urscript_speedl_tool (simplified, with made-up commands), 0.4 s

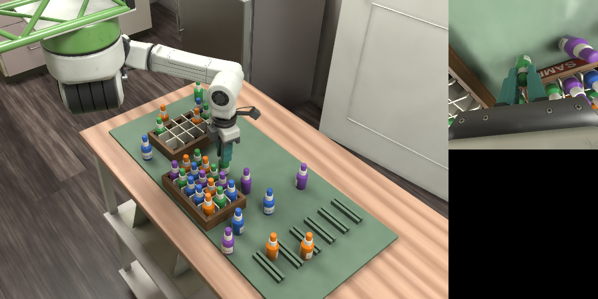R 2 907 974, 0 100 0, 45 0 -89, 18. Base. Camera 992, 0 67 74, 100 0 0

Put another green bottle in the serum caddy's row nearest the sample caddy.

speedl(in_tool([0.000, -0.001, -0.045, 0.00, 0.00, -0.09]), a=5)
rq_move(254)
set_base([0.000, 0.000, 0.000])
